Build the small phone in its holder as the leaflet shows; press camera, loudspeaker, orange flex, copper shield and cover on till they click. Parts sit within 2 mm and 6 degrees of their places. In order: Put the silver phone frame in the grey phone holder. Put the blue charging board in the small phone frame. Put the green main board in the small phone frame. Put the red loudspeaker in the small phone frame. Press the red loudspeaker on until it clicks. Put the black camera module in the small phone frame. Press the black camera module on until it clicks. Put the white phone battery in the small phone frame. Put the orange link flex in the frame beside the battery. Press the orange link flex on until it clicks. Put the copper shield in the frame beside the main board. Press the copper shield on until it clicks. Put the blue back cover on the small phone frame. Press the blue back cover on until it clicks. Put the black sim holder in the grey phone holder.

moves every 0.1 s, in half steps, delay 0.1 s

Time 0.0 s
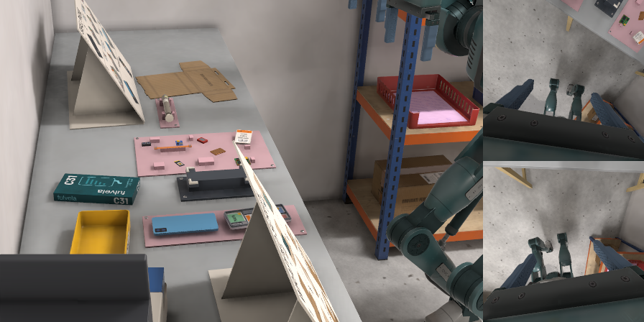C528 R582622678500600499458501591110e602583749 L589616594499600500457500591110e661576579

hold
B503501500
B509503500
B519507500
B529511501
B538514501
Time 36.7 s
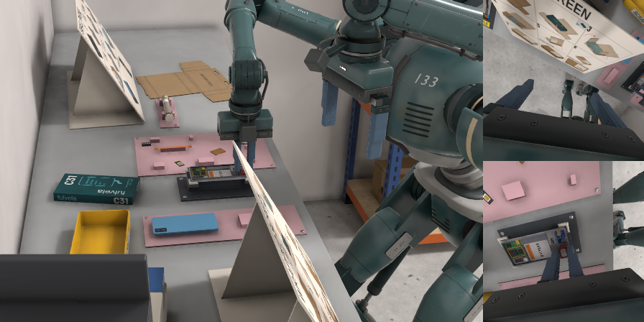C528 R508684589500600500599500517016e507611662 L545616489500600500457500590110e617583485

R500508500
hold
hold
hold
R500500500500500500510
R500500500500500500505
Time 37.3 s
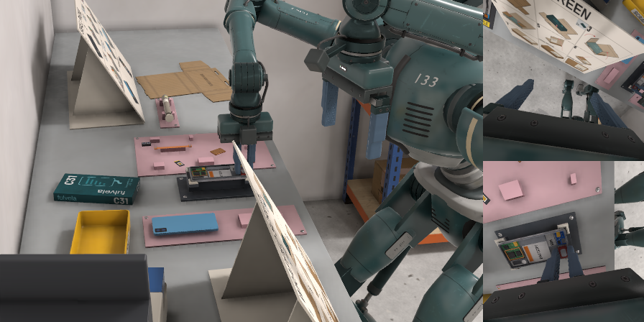C528 R508685589500600500599500517019e507611662 L545616489500600500457500590110e617583485

hold
hold
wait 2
R501496502
R503494501
R512494501
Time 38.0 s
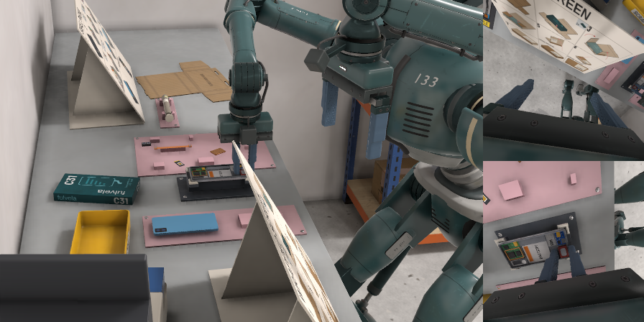C528 R508684589500600500599500517021e507611662 L545616489500600500457500590110e617583485

R517498503
R518502504
R513506503
R507508501
R503508501
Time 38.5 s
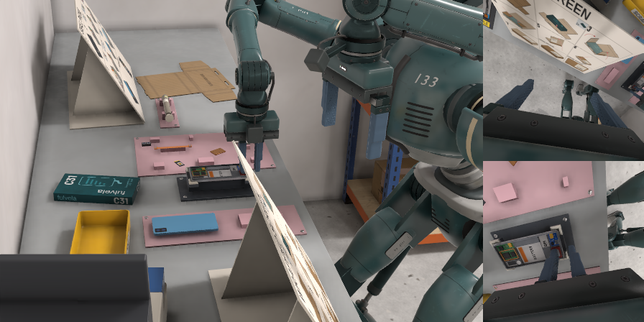C528 R512685590500600500599500517021e507611662 L545616489500600500457500590110e617583485

hold
R500504500
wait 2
R500510500
R500516500
R500518500
R500520500
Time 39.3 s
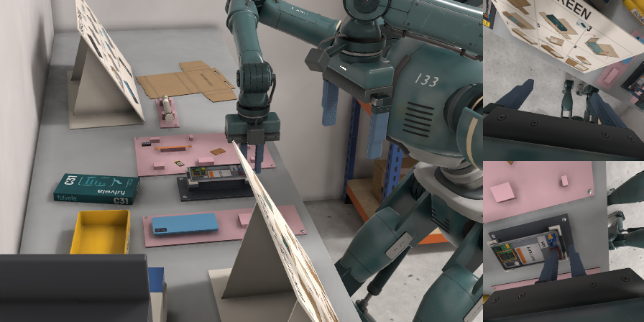C528 R512685589499600500599501517021e507611662 L545616489499600500457500590110e617583485

R501522502
hold
hold
R500506500
R500494500
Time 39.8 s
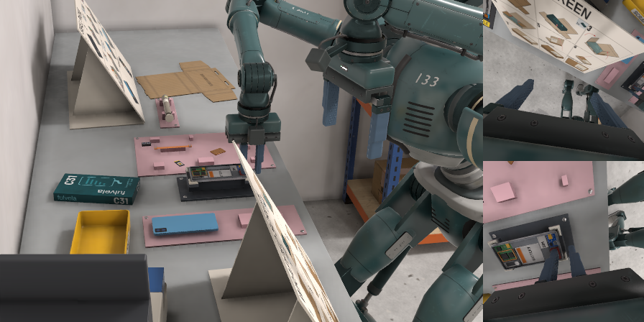C528 R512685590498600500599502517021e507611662 L545616489499600500457500590110e617583485

R500492500
hold
hold
hold
R498494501500500500509
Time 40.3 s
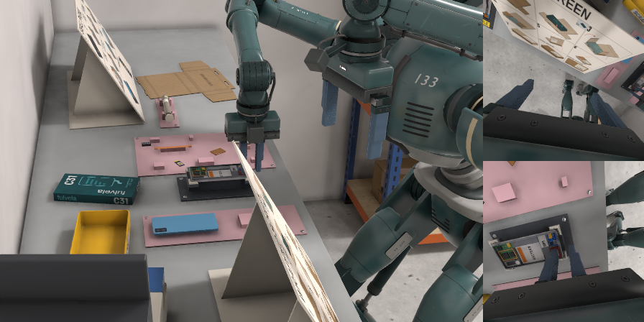C528 R512684590500600500599500517021e507611663 L545616489500600500457500590110e617583485

R494490505e505490506
R478490518
R459494534
R436498550
R421500562
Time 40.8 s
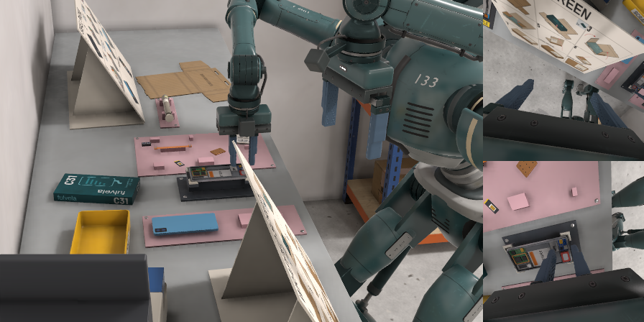C528 R503682596500600500599500517030e509611670 L545616489500600500457500590110e617583485

R415502567
R413502568500498500500e515514544
R413502568
R413500568
R413500568
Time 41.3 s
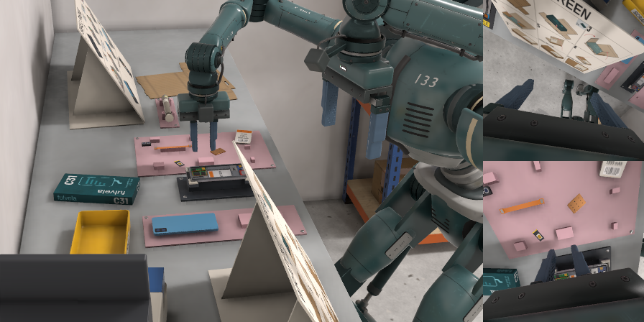C528 R480682614500600500598500518030e513616681 L545616489500600500457500590110e617583485

R413500568502498499500
R413500568
R413502568
R418504564e494506492
R427510555e489504483
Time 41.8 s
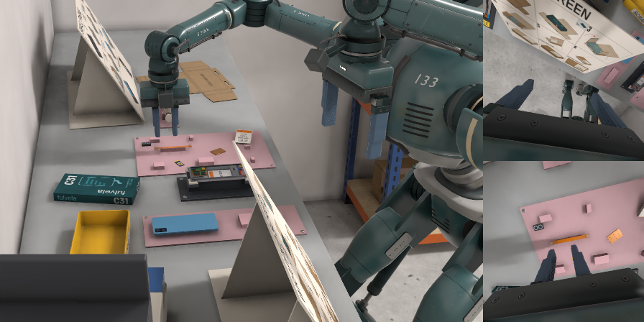C528 R457683631501600500598499519030e513620682 L545616489500600500457500590110e617583485

R448524539
R470538524
R487534509
R496524502
R499512498
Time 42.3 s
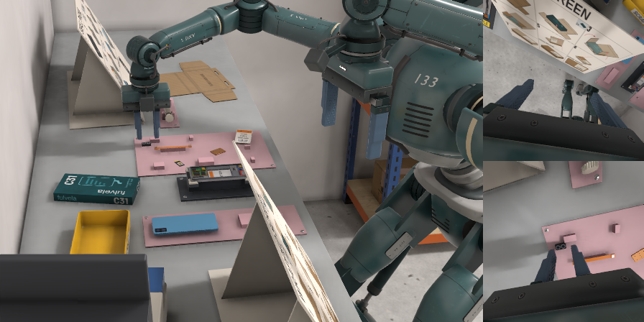C528 R449690637500600500598500519030e511623679 L545616489500600500457500590110e617583485

hold
hold
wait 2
R496502497
R491504496
R492508497
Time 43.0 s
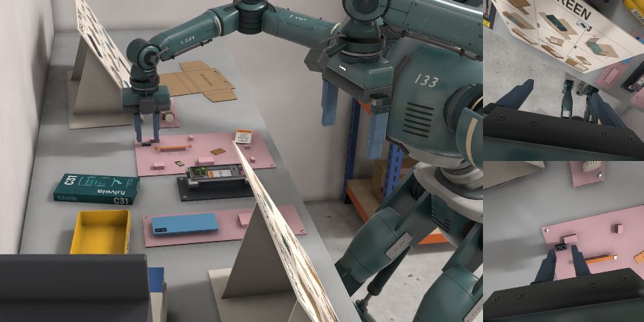C528 R449691637500600500598500519030e510623678 L545616489500600500457500590110e617583485

R497510499
R500512500
R500512500
R500510500
R500506500
